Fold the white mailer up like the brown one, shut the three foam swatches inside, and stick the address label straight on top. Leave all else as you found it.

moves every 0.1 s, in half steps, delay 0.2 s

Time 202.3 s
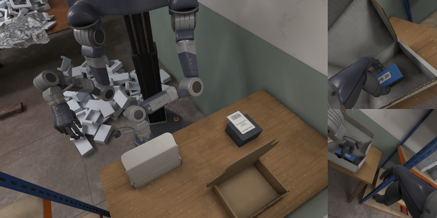C553 R397656343515598488537483409046t515516624i523577625m506578625r490540566l479539559e404669412 L471693324500600500455500589046t515487625i524425626m507425626r490459563l479461557e522652395

R563500513 Lt500503500i500497500m500497500
R563498510 L501486501t500504500i500495500m500495500
R552498510 L501462501t500507500i500490500m500490500r500500501l500500501
R534498507 L499440514496500498500t500514500i500483500m500483500r500500502e506488486
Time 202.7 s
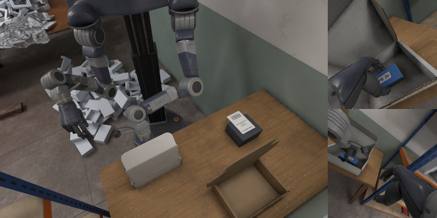C553 R407656344515598488537483409046t515516624i523577625m506578625r490540566l479539559e407670416 L471693324500600500455500589050t515489625i524424626m507424626r490459563l479461557e522652395

L494428538489500494500t500510500l500500502
L507436567488500492500t500505499r500500502
L532458592493500495500
L556474603497500500500e549540560
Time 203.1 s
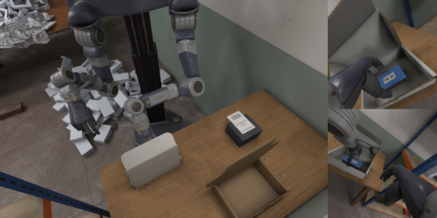C553 R414656345515598488537483409046t515516624i523577625m506578625r490540566l479539559e409670419 L470682327502600496455505589078t515501625i524408626m507408626r490459565l479461558e523650393

L568478605500502500500e553540573
L580478592500508500500e552542593
R501500501 L594474574499518501500e533556635
L604470555497526503500e486564672
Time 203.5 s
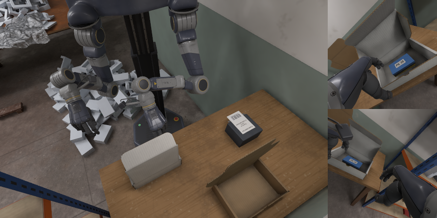C553 R414656345515598487537483409046t515516624i523577625m506578625r490540566l479539559e409670418 L480674347503600492456509589080t515501624i524406626m507406626r490460566l479461559e532658405

L609466534496532504500e429552672
L615464520494534503500e410528627
L618464514493534501500
L618464514493536501500
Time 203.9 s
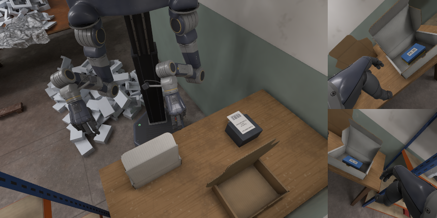C553 R414656345515598488537483409046t515516624i523577625m506578625r490540566l479539559e409671418 L502668359498599489472510596080t515501624i524406626m507406626r490460566l479461559e529670439

L617464513491536502500
L604468514493532504500
L577476514497526503500e571486495
L545482511499516501500e554488500
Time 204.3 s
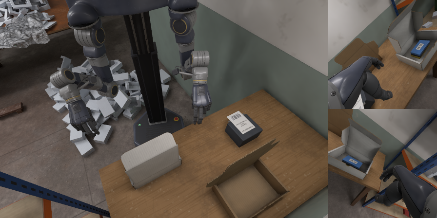C553 R414656345515598488537483409046t515516624i523577625m506578625r490540566l479539559e409670418 L530659362492598484500516599080t515501624i524406626m507406626r490460566l479461559e529670445

L517492506499508501500e524494500
hold
L497500500
hold
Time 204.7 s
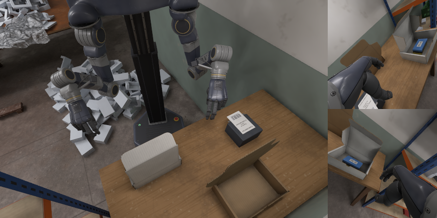C553 R414656345515598487537483409046t515516624i523577625m506578625r490540566l479539559e409670419 L539656363489598484510517598080t515501624i524406626m507406626r490460566l479461559e536669445

B499497503
B496488511
B493475524
B489462537
